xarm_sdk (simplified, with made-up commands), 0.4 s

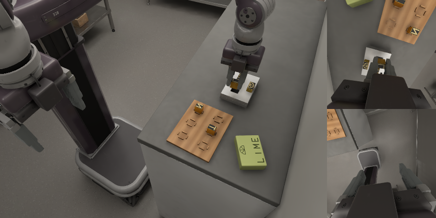R 314 -281 237, 0 0 -100, 0 -100 0, 94. L 525 127 78, 0 0 -100, -99 -11 0, 21. Camera 620 -372 577, -36 49 -79, 85 53 -5
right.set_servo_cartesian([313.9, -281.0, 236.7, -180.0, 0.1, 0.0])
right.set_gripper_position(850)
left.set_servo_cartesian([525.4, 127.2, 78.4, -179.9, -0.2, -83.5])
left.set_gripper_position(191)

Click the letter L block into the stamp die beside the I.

right.set_servo_cartesian([313.9, -281.1, 236.6, -180.0, 0.1, 0.0])
left.set_servo_cartesian([528.0, 138.4, 72.5, -180.0, -0.2, -89.0])
left.set_gripper_position(1)
